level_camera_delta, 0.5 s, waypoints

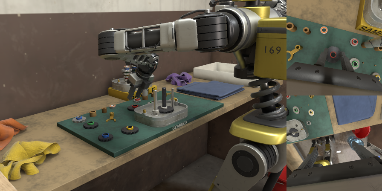R 363 89 1241, 0 100 0, 72 0 70, 110. L -52 347 1177, -35 86 36, 72 0 70, 40. Base. Camera 1228, -1 28 96, 100 3 0

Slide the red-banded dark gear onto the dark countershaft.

R500500500 L502538500500500500500 B500500500
